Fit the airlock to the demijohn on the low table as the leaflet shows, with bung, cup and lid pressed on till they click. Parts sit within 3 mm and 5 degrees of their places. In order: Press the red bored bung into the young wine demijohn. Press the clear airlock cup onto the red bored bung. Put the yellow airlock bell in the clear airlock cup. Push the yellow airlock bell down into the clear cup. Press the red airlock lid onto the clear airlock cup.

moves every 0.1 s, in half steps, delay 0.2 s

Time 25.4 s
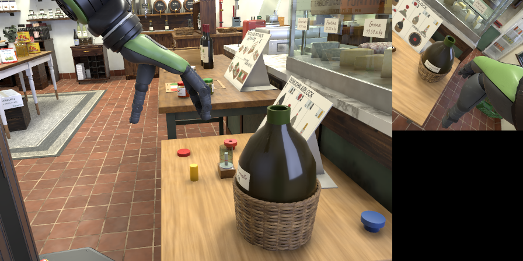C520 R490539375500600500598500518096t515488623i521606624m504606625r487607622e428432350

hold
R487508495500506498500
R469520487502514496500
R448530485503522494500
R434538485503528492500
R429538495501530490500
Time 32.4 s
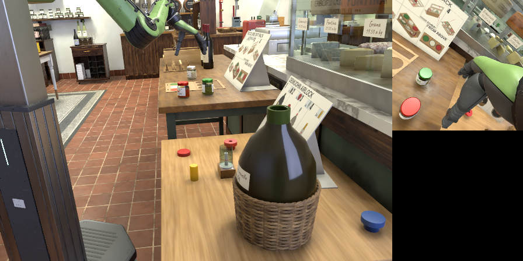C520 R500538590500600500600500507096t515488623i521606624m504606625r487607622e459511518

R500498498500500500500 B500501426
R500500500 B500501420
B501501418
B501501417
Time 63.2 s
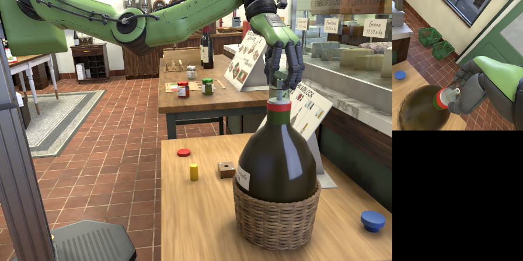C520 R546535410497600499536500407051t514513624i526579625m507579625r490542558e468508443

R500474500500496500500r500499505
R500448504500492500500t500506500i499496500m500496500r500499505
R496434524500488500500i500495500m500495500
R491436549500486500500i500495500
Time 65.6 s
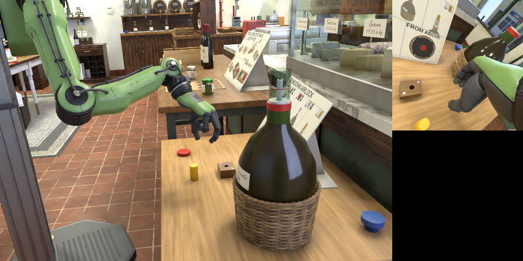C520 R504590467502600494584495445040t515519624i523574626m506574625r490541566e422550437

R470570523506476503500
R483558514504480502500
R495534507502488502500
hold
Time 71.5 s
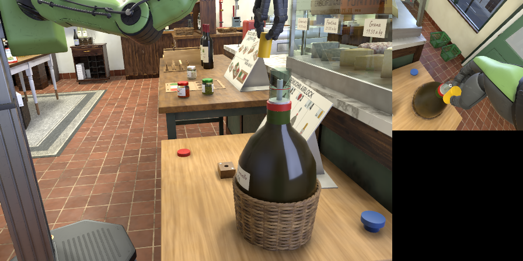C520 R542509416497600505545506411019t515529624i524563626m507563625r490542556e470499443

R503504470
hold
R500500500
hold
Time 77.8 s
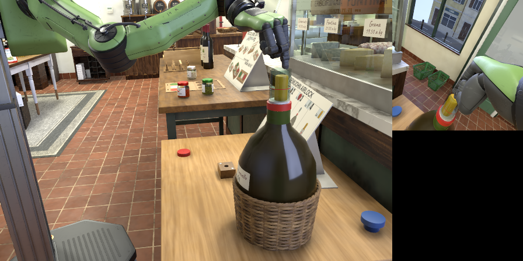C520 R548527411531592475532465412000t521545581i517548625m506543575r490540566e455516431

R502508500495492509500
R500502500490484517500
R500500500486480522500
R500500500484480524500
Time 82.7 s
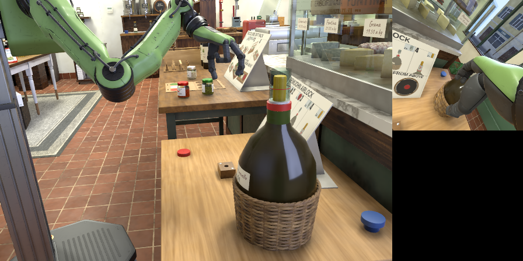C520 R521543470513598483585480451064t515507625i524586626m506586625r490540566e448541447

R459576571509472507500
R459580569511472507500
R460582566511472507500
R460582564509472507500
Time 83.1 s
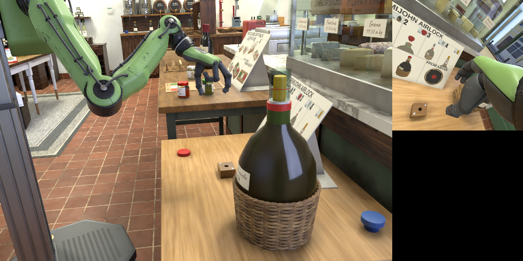C520 R513558485512599491594486469064t515507625i524586626m506586625r490540566e436552451

R460584564509472507500
R460586562509472507500
R460586560507472507500
R460586560505470506500
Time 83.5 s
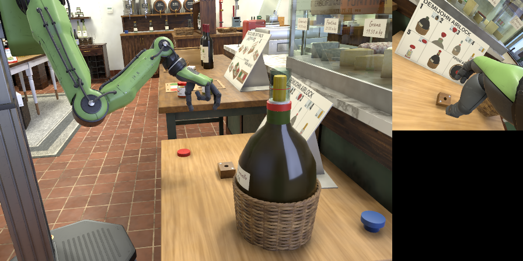C520 R505575498508600500599492488064t515507625i524586626m506586625r490540566e423560457

R460584560505470506500
R458584561502470504500
R456584561498468504500
R460582558496466502500
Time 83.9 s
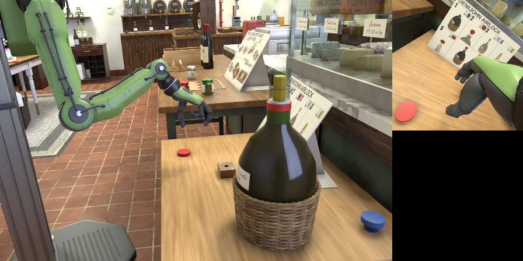C520 R497593510503600504600497509064t515507625i524586626m506586625r490540566e411566466

R467578552494470503500
R478568536496478502500
R488554521498486500500
R495532511
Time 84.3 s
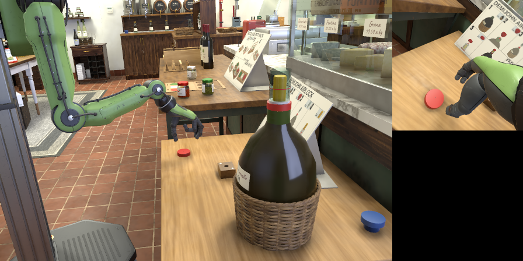C520 R489610521500600501595500531064t515507625i524586626m506586625r490540566e403568475

R498512504500498500500
hold
hold
R495508507502498498500
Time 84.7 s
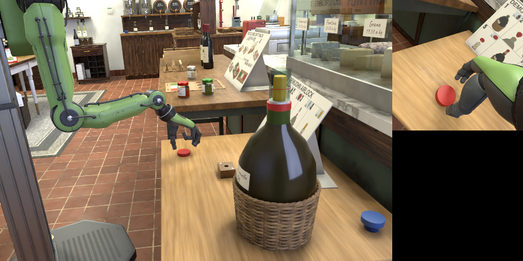C520 R488616523500600500594500535064t515507625i524586626m506586625r490540566e403568476

R491516511502494498500
R491522509500494498500
R495522507
R496522502
R498518502
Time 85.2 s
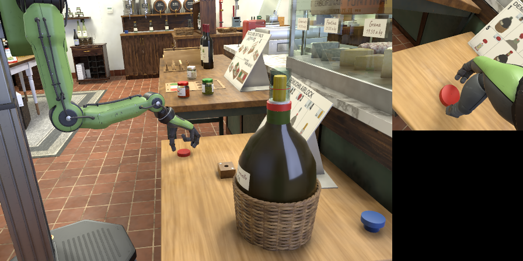C520 R487619525501600500593499538064t515507625i524586626m506586625r490540566e401568477

R500514500
R500510500
R500506500
hold
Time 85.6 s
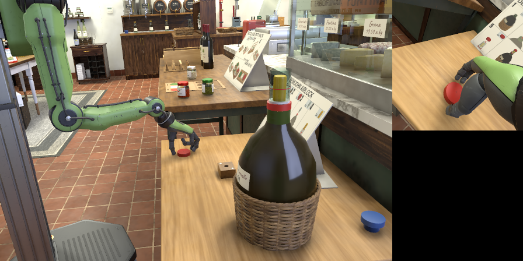C520 R487623525501600501592499538064t515507625i524586626m506586625r490540566e401568478

R500502500
Rt500503500i500496500m500496500
Rt500511500i500489500m500488500
Ri500488500m500488500
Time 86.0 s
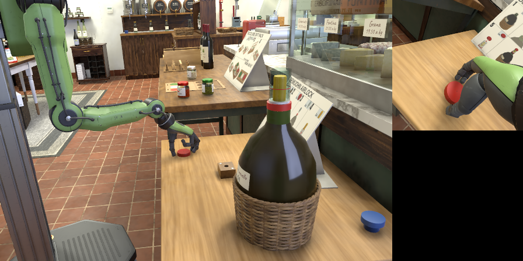C520 R487623525501600501592499538063t515507625i524585626m506586625r490540566e401568478

Rt500511500i500488500m500488500
Rt500499500i500494500m500498500
Rt500507499i499498499m500498499r500500499
Rt501514498i499497499m500496498r500500497
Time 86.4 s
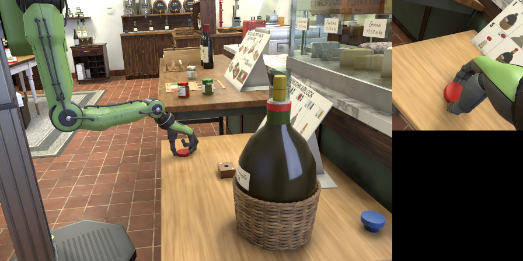C520 R487623525501600501592499538047t515513625i524574626m506575626r490540566e401568478

Rt501520497i499495499m500494498
Rt501518497i499493499r500500497
Rt501519497i499490498m500490498r500500497
hold
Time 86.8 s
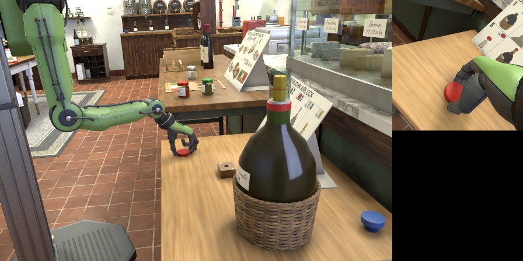C520 R487623525501600501592499538046t515515624i524576626m506576625r490540563e401568478

Rr500500497
Rr500501497
R502496500
R505476493500504500500r500501497
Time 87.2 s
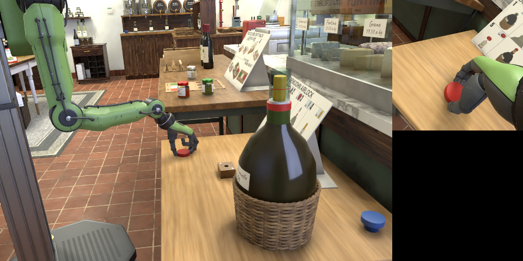C520 R487623525501600501592499538045t515515624i524575625m506575625r490541560e401568478

R513452485500510502500
R527434465500520504500
R539426450499528506500r500501499
R550422439499534506500
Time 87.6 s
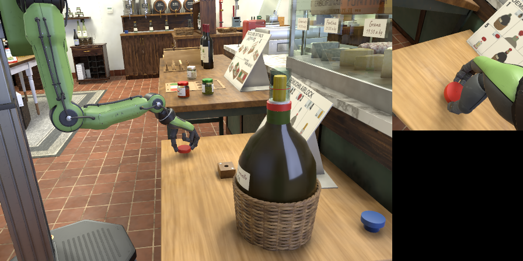C520 R489615521500600501595500531045t515515624i524575625m507575625r490542557e403568475

R554424436496538504500
R556422434496538502500
R554422434496538500500
R554422434496538498500
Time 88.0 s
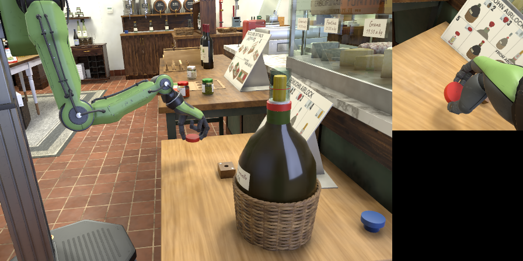C520 R500599508497600500600503506045t515515624i524575625m507575625r490543556e416565467

R554422434494536497500
R553420432493536495500
R551420432495536492500
R550420435495534492500
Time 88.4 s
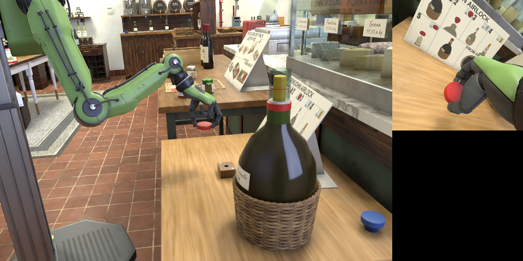C520 R510583495498600497598501479045t515515624i524575625m507575625r490543556e430558460

R550418435495534492500
R547416433495534492500
R545418431495532492500
R543418431495530492500
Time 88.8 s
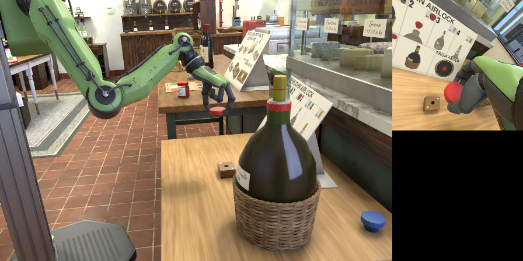C520 R521566481503600494589495455045t515515624i524575625m507575625r490543556e442550455

R539418432495530490500
R537418430497530492500
R535418426497530492500
R535418424497530494500
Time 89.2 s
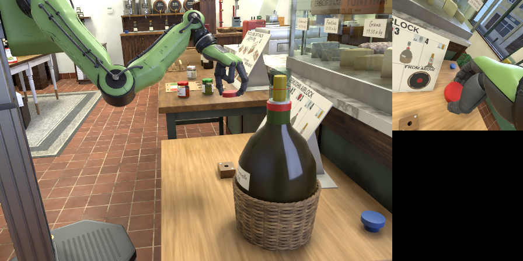C520 R529549467507599490577489437045t515515624i524575625m507575625r490543556e452539451

R530420423499528494500
R528422421500526496500
R526424417502526496500
R523428411502526498500
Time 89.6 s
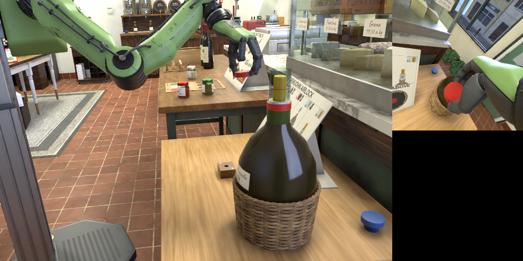C520 R536532451508599488562486423045t515515624i524575625m507575625r490543556e460527447

R521434407504524500500
R518442402506522503500
R516452398509520505500
R512466396509518505500
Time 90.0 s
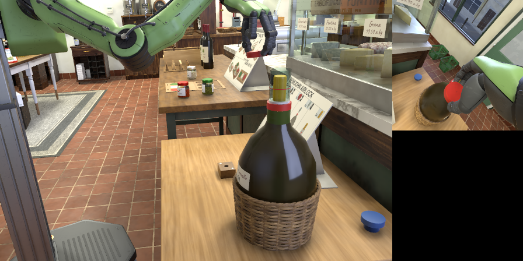C520 R541518432506599491547489412045t515515624i524575625m507575625r490543556e466514443

R508482401511514505500
R504498417509510505500t502518497m499490497r500501499
R502508439507506505500
R503506468504504502500
